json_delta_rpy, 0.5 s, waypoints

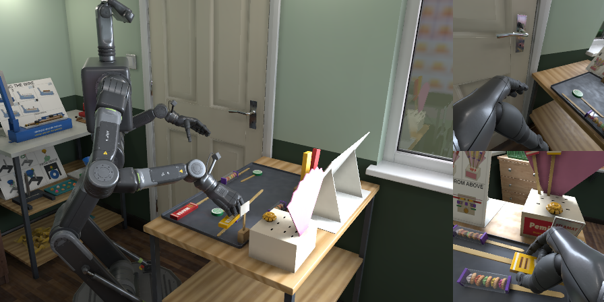R 409 -420 71, 41 28 -87, 62 -79 3, 20, tips 16 21 124, 15 68 125, 7 43 67, -10 41 60, -21 41 54. L 381 223 141, 41 -58 -71, -87 -49 -10, 96, tips 15 12 123, 21 -106 124, 4 -106 125, -13 -107 122, -28 -104 102. Base. Camera 60 -1696 789, 22 91 -35, 97 -23 2

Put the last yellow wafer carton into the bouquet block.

{"right": {"position": {"x": 0.7, "y": 0.6, "z": 9.4}, "rotation": {"roll": -1.7, "pitch": 0.2, "yaw": 0.7}, "grip": 0.06, "thumb": {"thumb_x": -0.3, "thumb_y": 4.8, "thumb_z": -0.8}, "index": {"index_x": 0.1, "index_y": -4.5, "index_z": -1.0}, "middle": {"middle_x": -0.1, "middle_y": 0.0, "middle_z": -0.4}, "ring": {"ring_x": -0.2, "ring_y": -0.3, "ring_z": -0.3}, "little": {"little_x": 0.4, "little_y": 0.0, "little_z": -0.1}}, "left": {"rotation": {"roll": 0.0, "pitch": 0.1, "yaw": 0.0}}}
